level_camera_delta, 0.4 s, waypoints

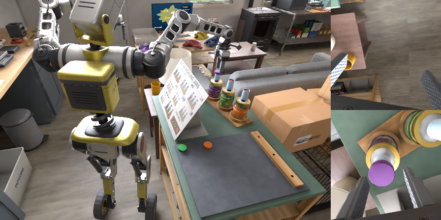R 332 520 1073, 0 100 0, 10 0 -100, 52. L -302 375 1177, 0 100 0, -99 0 11, 110. Base. Camera 1530, 0 62 78, 100 -1 0

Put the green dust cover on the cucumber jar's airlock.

R502482410500514507500 L500500500 B500500500
